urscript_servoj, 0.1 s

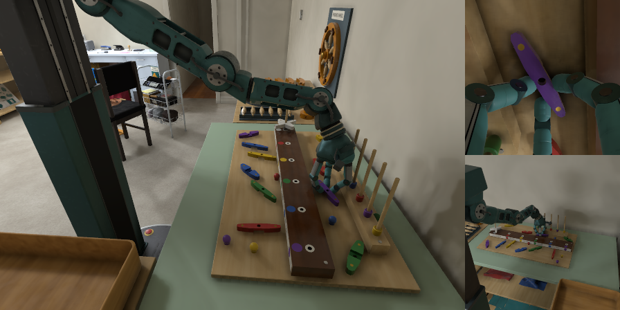R joints 4 52 30 -31 -51 -133, 677 -95 29, -1 -5 -100, -78 63 -3, 19, tips 0 -16 152, 18 10 153, -14 8 152. Torso joints 676. Base. Camera 476 -694 476, -10 85 -51, 99 11 -1
servoj([0.0724, 0.9105, 0.5176, -0.5452, -0.8942, -2.3222])
rq_move(222)
set_thumb([0.000, -0.016, 0.152])
set_index([0.018, 0.010, 0.153])
set_middle([-0.014, 0.008, 0.152])
set_torso([0.676])
set_base([0.000, 0.000, 0.0000])

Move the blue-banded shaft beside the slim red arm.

servoj([0.0723, 0.9065, 0.5316, -0.5415, -0.9025, -2.3284])
rq_move(248)
set_thumb([0.000, -0.012, 0.150])
set_index([0.010, 0.006, 0.150])
set_middle([-0.011, 0.006, 0.150])
set_base([0.000, 0.000, -0.0001])
